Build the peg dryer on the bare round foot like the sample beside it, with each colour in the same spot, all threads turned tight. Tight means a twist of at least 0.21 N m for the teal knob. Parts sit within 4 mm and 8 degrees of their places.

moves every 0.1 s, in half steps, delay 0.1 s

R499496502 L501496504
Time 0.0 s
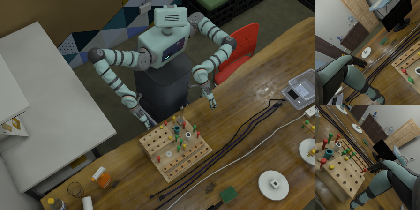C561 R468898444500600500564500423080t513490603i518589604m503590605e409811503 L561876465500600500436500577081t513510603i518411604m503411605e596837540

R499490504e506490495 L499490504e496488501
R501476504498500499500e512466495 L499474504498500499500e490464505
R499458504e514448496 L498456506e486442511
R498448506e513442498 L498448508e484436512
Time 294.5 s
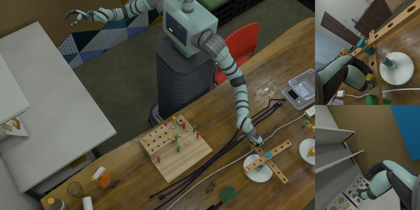C561 R363813569419523446442485580042t513512604i518567605m503567605e436854626 L629908412508600504412505548022t513479604i518446605m504444605e609868496

hold
Li499499500
hold
L498480499e506496500
L496454499
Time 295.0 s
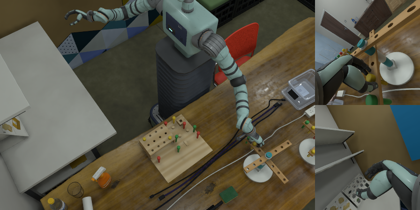C561 R363813569419523446442485580042t513512604i518567605m503567605e436854626 L629908412508600504412505548030t513482604i518440605m503439605e609868496

L481448507498508501500
L452464521494522505500
L423492534493534508500
L402520544492544512500e510502574
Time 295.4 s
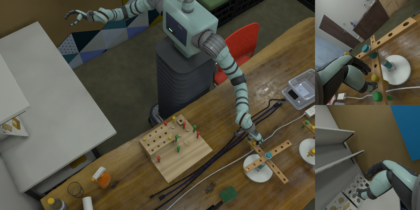C561 R363813569419523446442485580042t513512604i518567605m503567605e436854626 L624900413506600502416505554030t513482605i517440605m503439605e610868499

L392538550490548514500e514494581
L389542551489550516500
L388544549491552518500
L388544549494550519500
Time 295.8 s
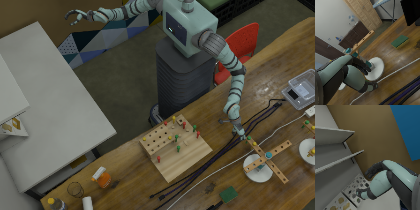C561 R363813570419522446442485580042t513512604i518567605m503567605e436853626 L601906423497600494439503579030t513482605i517440605m504439605e612868515

L390544549497550518500e513486535
L388544547499552518500
L391544545499552518500
L393542546499550518500
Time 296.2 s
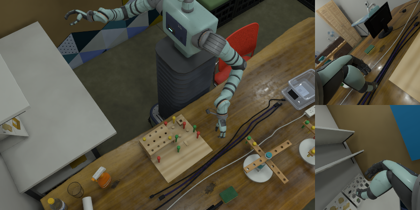C561 R363813570419523446442485580042t513512604i518567605m503567605e436854626 L576916434482598495473501596030t513482605i517440605m504439605e614866524

L412538539499540516500
L441534524500526513500
L468526511500514506500
L486512504
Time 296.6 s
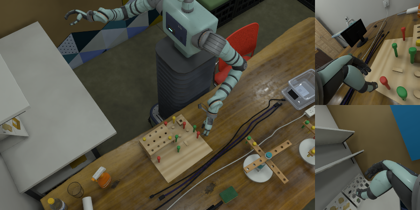C561 R363813570419523446442485580042t513512604i518567605m503567605e436854626 L557924442471596500502500600030t513482605i517440605m504439605e614866523

hold
hold
hold
L494516500
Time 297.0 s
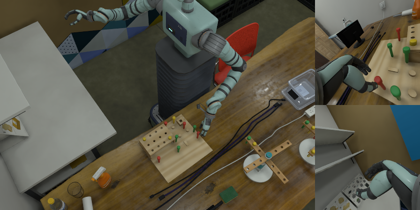C561 R363813570419523446442485580042t513512604i518567605m503567605e436854626 L556926443471596501504500600030t513482605i517440605m504439605e614866522

L487532500
L487536500
L490530499
L494518500
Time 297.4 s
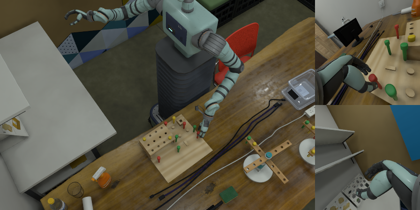C561 R363813570419523446442485580042t513512604i518567605m503567605e436854626 L553933443471596501504500600030t513482605i517440605m504439605e610869522

hold
hold
hold
Lt500494500i500505500m500506500
Lt500489500i500510500m500511500
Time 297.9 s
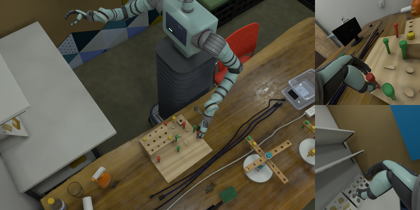C561 R363813570419523446442485580042t513512604i518567605m503567605e436854626 L553934443471596501504500600030t513482605i517440605m504439605e609870522

Lt500495499i500503499m500502499
Lt500499500i500501500m500502500
Lt500500499i500501500m500501500
Lt500495500i500505500m500504500
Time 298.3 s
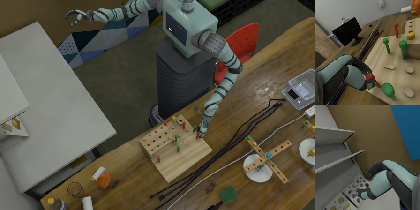C561 R363813570419523446442485580042t513512604i518567605m503567605e436854626 L553934443471596501504500600019t513476604i517445605m503444605e609870522

Lt501491498i500507499m500505499
Lt500501500i500501500m500501500
Lt500498499i500502499m500501499
Lt501493498i500505498m500502499
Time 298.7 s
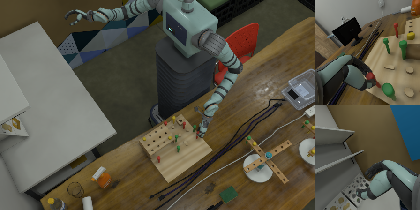C561 R363813570419523446442485580042t513512604i518567605m503567605e436854626 L553934443471596501504500600016t513476604i518447606m503447605e609870522

Lt501489497i500507498m500503499
Li500506498
L505484497
L508460494i499507498m500503499
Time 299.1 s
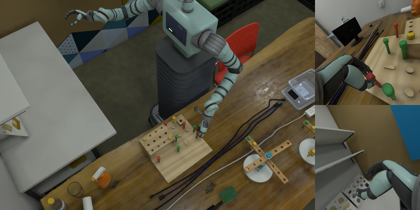C561 R363813570419523446442485580042t513512604i518567605m503567605e436854626 L553934443471596501504500600014t513474604i518447605m503448605e609870522

L525440484500492500500
L556430466500474500500e518484503
L577430452500460500500e512490503
L589434445500456500500
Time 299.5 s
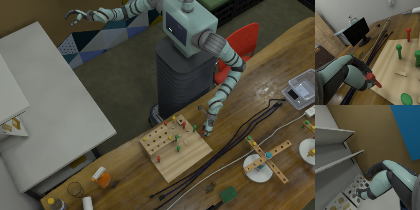C561 R363813570419522446442485580042t513512604i518567605m503567605e436854626 L561921437471596497491500600014t513474604i517448605m503448605e613867522

L594438442500454500500
L595438440500452500500
L595436440500452500500
L595436440499454498500
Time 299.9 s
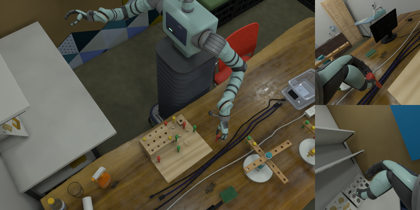C561 R363813570419522446442485580042t513512604i518567605m503567605e436854626 L581908424472595488458499591014t513474604i517448605m503448605e614866520

L595436440499454498500e502500449
L595436440501452498500
L595436440501452498500
L595436440498454499500
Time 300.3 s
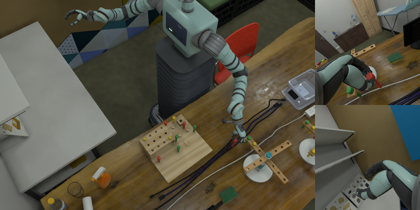C561 R363813569419522446442485580042t513512604i518567605m503567605e436854627 L602894411479596480429499571014t513474604i517448605m503448605e614866509

L595436440498454499500
L595436440501452498500e499478412
L593436440501452498500e500468408
L593436440499454498500
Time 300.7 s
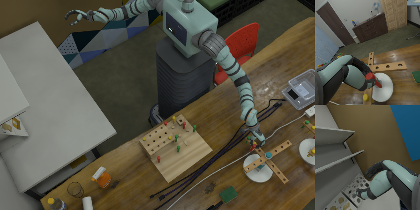C561 R363813569419523446442485580042t513512604i518567605m503567605e436854626 L623880397486596474409499542014t513474604i517448605m503448605e613864492

L593438440499454498500
L590444443501452498500
L577468452501458498500
L559504463499470498500
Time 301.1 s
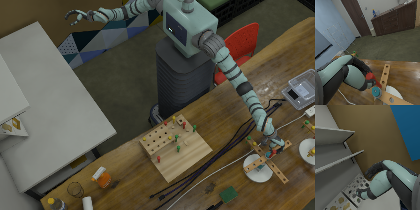C561 R363813569419523446442485580042t513512604i518567605m503567605e436854626 L642869384496596471400498509014t513474604i517448605m503448605e611853471

L538542478499480498500e501472475
L519578491
L509588498499498498500
L504572501
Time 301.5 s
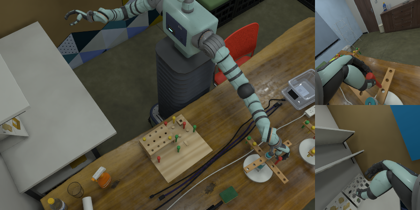C561 R363813569419523446442485580042t513512604i518567605m503567605e436854626 L650881379500596471400499497014t513474604i517448605m503448605e611847464

L501544502
L499516504
L499502504
hold
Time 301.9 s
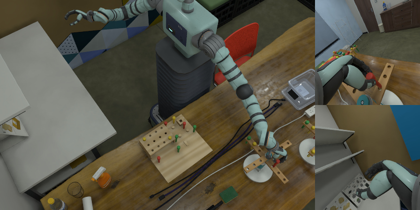C561 R363813569419523446442485580042t513512604i518567605m503567605e436854626 L650890379501596471400500497014t513474604i517448605m503448605e609849465

hold
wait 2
L499494502
hold
hold
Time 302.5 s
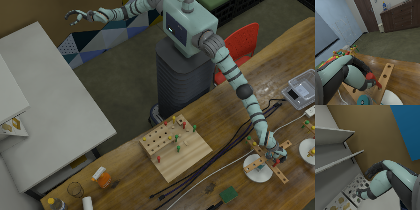C561 R363813569419523446442485580042t513512604i518567605m503567605e436854626 L650889379500596471400500497014t513474604i517448605m503448605e609849465

L499496504
hold
L499498502
L498502499507500498500
L498504499514500496500
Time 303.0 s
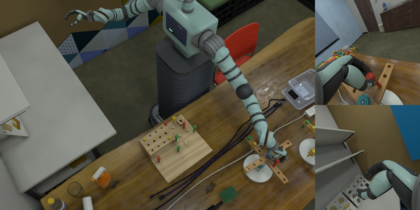C561 R363813569419523446442485580042t513512604i518567605m503567605e436854626 L650890379500596471400500497014t513474604i517448605m503448605e609849465

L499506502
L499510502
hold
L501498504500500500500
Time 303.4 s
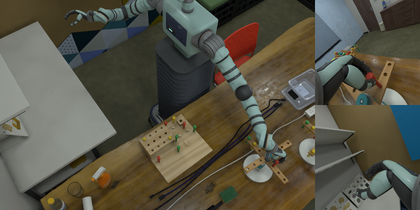C561 R363813569419523446442485580042t513512604i518567605m503567605e436854626 L650892379502597477400502497014t513474604i517448605m503448605e608847462

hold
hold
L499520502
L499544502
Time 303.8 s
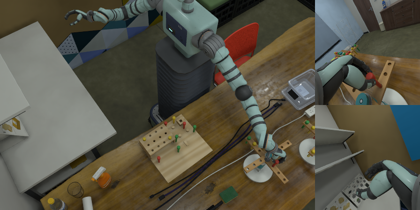C561 R363813569419523446442485580042t513512604i518567605m503567605e436854626 L650892379502597477400502498014t513474604i517448605m503448605e608847462

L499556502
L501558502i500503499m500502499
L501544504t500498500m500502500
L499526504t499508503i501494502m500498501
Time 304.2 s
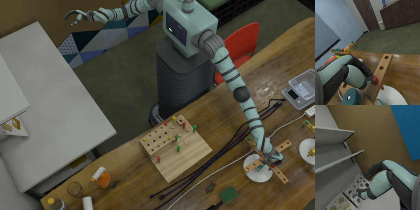C561 R363813569419523446442485580042t513512604i518567605m503567605e436854626 L650905379502597477400502497001t514466602i517454603m503451604e604848460

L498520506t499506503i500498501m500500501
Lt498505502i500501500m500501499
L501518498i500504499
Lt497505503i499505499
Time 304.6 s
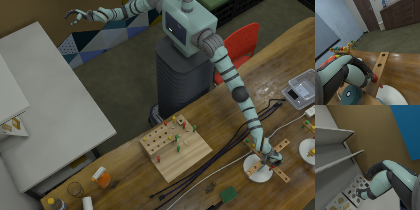C561 R362813570419522446442485580042t513512604i518567605m503567605e436854626 L650906380503597476400503498000t517461600i518449605m503449605e603847458

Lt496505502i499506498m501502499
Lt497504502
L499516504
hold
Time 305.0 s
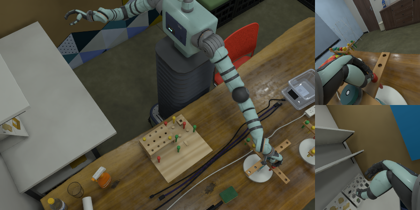C561 R362813570419523446442485580042t513512604i518567605m503567605e436854626 L650906379503597476400503498000t517460600i518449605m503449604e603847458

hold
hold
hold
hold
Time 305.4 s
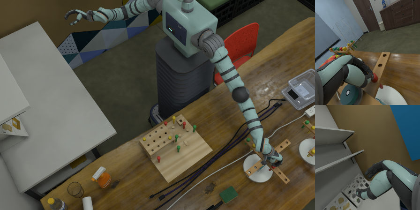C561 R362813570419523446442485580042t513512604i518567605m503567605e436854626 L650906379503597476400503498000t518460599i518449605m504450604e603847458

hold
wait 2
Lt496505503i500505499
Lt496511504i500499500m500497501
Lt495519505i500493501m500491501
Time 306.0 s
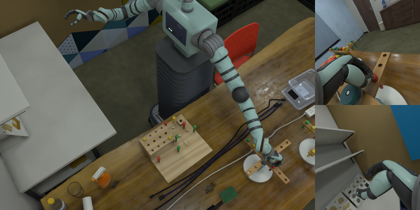C561 R362813570419523446442485580042t513512604i518567605m503567605e436854626 L650906379503597476400503498000t518460600i518449605m504450604e603847458

Lt495522505i500490501m500489501
Lt494526505i500490500
Lt492529505
Lt490532505i500498500
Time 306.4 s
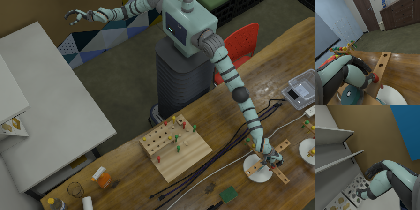C561 R363813570419523446442485580042t513512604i518567605m503567605e436854626 L650906379503597476400502498013t519465600i518440605m504439605e603847458

Lt489533504
L498502501t491524503
L498460506t500499500
L498426514t503489500
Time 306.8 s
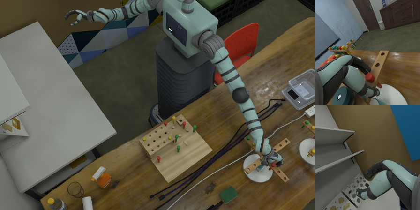C561 R363813569419523446442485580042t513512604i518567605m503567605e436854626 L650907379502597477400502497045t509496604i518438606m504439605e603848459

L496398513t503488500e530500525
L478402510500506500500e521500521
L447438510502516499500
L416478511504526499500
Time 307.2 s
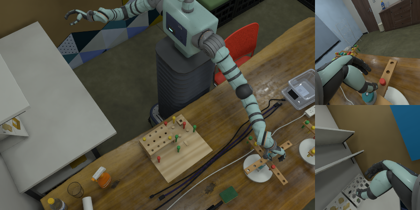C561 R363813570419522446442485580042t513512604i518567605m503567605e436853627 L646888382502597476400502501032t512484605i518439606m504439605e609850465

L392508512506532500500
L381522515506534500500
L377526516506536500500e479540529
L374526517506538500500e480532525
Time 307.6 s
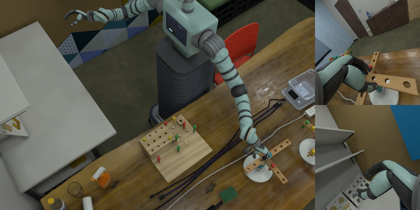C561 R363813569419523446442485580042t513512604i518567605m503567605e436854626 L619892385498598481404503528032t512483605i518439606m504439605e604861474

L374526517504538499500e477530520
L377526516504536499500e475526516
L377528516506536500500e472524511
L375528516506538500500e469520506
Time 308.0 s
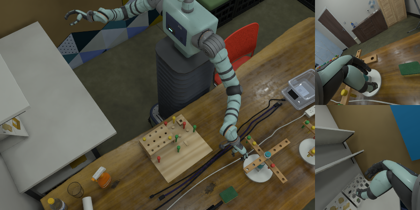C561 R363813569419523446442485580042t513512604i518567605m503567605e436854626 L596897389495599485413503550032t512483605i518439606m504439605e601866477

L375528516506538502500e470516502
L375528516506536500500e468514497
L377526516504536499500e467512492
L377526516502536499500e464510489
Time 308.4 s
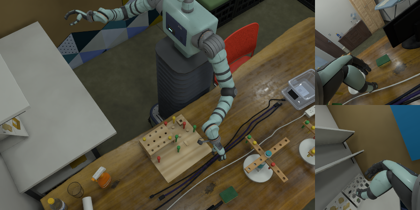C561 R363813569419523446442485580042t513512604i518567605m503567605e436854626 L568904392493599491430502572032t512483605i518439606m504439605e594870478

L376526518503536497500e460508486
L377526516503538497500
L378528517503536497500
L378528517503536497500
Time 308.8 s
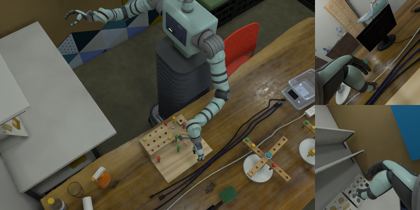C561 R363813569419523446442485580042t513512604i518567605m503567605e436854626 L541910396495600495452502588032t512483605i518439606m504439605e585872475

L378526517503536497500
L378526517503536497500
L378526517503538497500e439488472
L381526515502536499500e436484471
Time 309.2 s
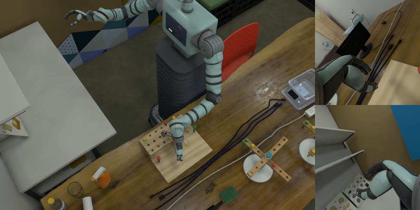C561 R363813569419523446442485580042t513512604i518567605m503567605e436854626 L514917400498600498478501598032t512483605i518439606m504439605e571872470

L383524516502534499500
L402524513501530498500
L437524509501520498500
L469520506502510501500
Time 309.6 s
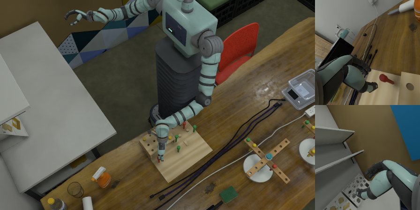C561 R362813569419523446442485580042t513512604i518567605m503567605e436854627 L490924403501600500502500600032t512483605i518439606m504439605e554868465

L491508504
L502500501
hold
hold
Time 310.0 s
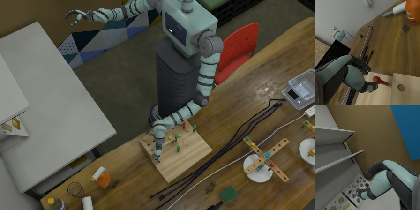C561 R363813569419523446442485580042t513512604i518567605m503567605e436854627 L488926403500600501504499600032t512483605i518439606m504439605e553868465

hold
hold
L502498499
hold
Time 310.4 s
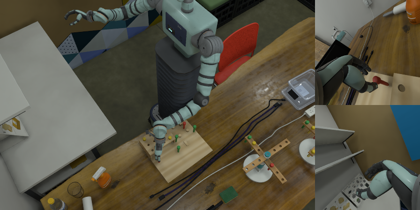C561 R362813569419523446442485580042t513512604i518567605m503567605e436854627 L488926403500600501504499600032t512483605i518439606m504439605e553868465

hold
hold
hold
hold
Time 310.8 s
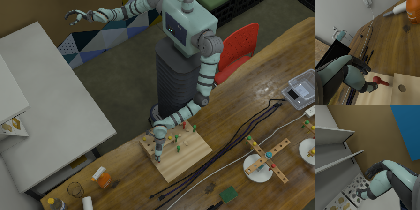C561 R363813569419523446442485580042t513512604i518567605m503567605e436854627 L489926403500600501504499600032t512483605i518439606m504439605e553868465

hold
hold
L532490499500492500500t500505500i500495500m500495500
L566482496500482500500t500511500i500489500m500489500
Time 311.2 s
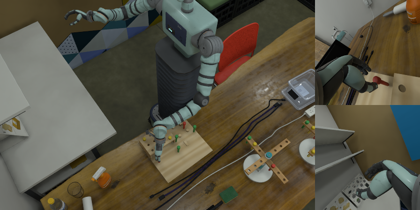C561 R362813569419523446442485580042t513512604i518567605m503567605e436854627 L489926403500600501503499600032t512483605i518438606m504439605e553868465

L595474494500472500500t500512500i500489500m500489500
L616468494500464500500e570514518
L629466494500462500500
L631468492501462498500
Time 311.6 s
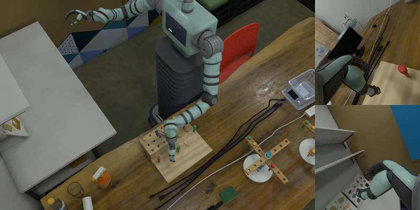C561 R363813569419523446442485580042t513512604i518567605m503567605e436854627 L511920401499600500481499598054t512494605i518427606m504427605e565871468

L629468492501460498500
L629466492501460498500
L631466492501460498500e548500520
L631466492499460498500e545496517
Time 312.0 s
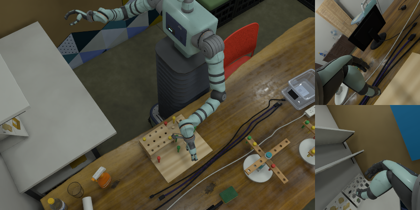C561 R363813569419523446442485580042t513512604i518567605m503567605e436854627 L539913399499600501453499588056t512495605i518427606m504427605e579873474

L631466492499460498500e539496516
L629466492501460498500e532496511
L629466492501460498500e529494506
L631466492501460498500e529490502
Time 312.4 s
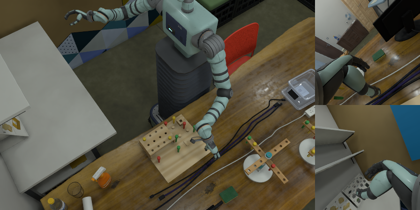C561 R363813569419523446442485580042t513512604i518567605m503567605e436854627 L568906397499600500429499570056t512495605i518427606m504427605e588872478

L631466492500460500500e528486498
L629466492500460500500e526484491
L629466492501460498500e525480484
L631466494501462498500e526474481
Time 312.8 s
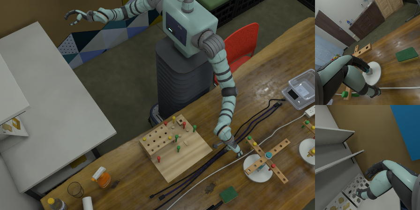C561 R363813569419523446442485580042t513512604i518567605m503567605e436854626 L596899394499600500411499546056t512495605i518427606m504427605e594869477

L629464494501462498500e528468475
L629466492501460498500e530460469
L627466493501460498500e529454465
L619466493499464498500
